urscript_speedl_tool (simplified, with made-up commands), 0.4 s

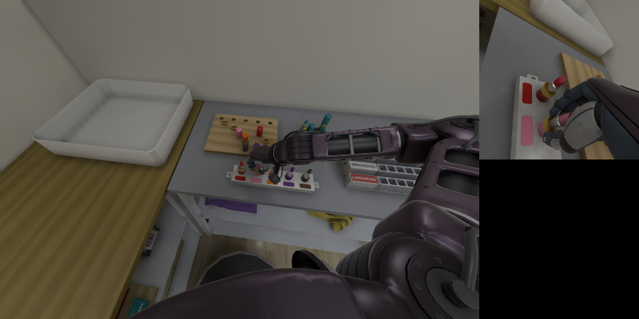R 58 479 302, 0 100 0, -73 -1 68, 20, tips 13 22 105, 20 54 105, 5 55 105, -9 36 47, -18 35 43. Head -14 54. Camera 526, 0 81 58, 100 0 0

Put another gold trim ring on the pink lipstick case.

speedl(in_tool([0.000, 0.000, 0.000, 0.00, 0.00, 0.00]), a=5)
rq_move(139)
set_thumb([0.000, -0.018, 0.001])
set_index([0.000, 0.024, 0.000])
set_middle([0.000, 0.021, 0.001])
set_ring([0.000, -0.003, 0.008])
set_little([-0.001, -0.003, 0.005])
set_head([0.00, 0.00])
